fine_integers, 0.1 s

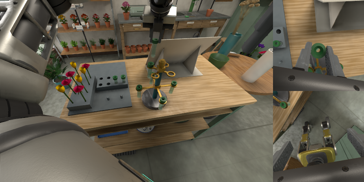R 327 -96 422, 0 0 -100, 0 -100 0, 110. L 558 199 312, 40 15 -90, 35 -94 -1, 27. Base. Head 30 48. Camera 108 39 483, 58 33 -74, 50 -87 0
32743,-9615,42227,-31412,14,-7,11000,55840,19902,31196,-29407,-5254,-6558,2741,0,0,0,5229,8380

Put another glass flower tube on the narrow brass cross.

32729,-9621,42241,-31405,14,-8,11000,54111,15229,32699,-29984,-3232,-6706,130,-10,-1,0,5225,8380
